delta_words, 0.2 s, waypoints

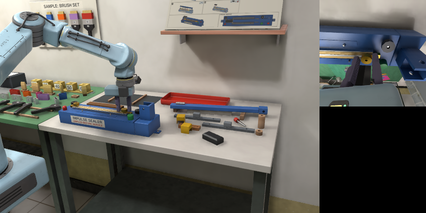R -140 375 996, -1 100 0, 99 1 -17, 30. Base. Camera 454, -2 35 94, 100 5 0

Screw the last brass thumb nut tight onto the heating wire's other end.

R left 1 away 7 ccw 29
